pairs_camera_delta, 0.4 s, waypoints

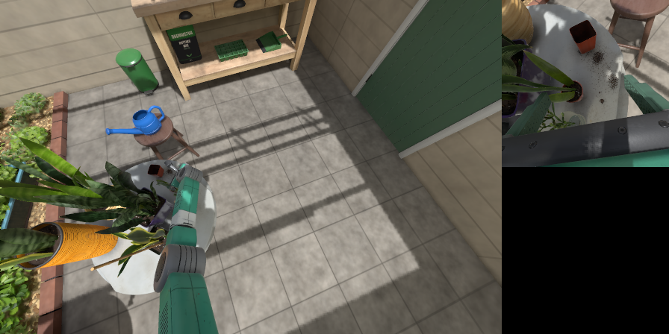R -385 49 853, -63 6 77, 34 -88 34, 110. Camera 1523, 0 -36 -93

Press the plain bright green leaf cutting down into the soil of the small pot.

position x=+0 y=-1 z=-4 grip=+1
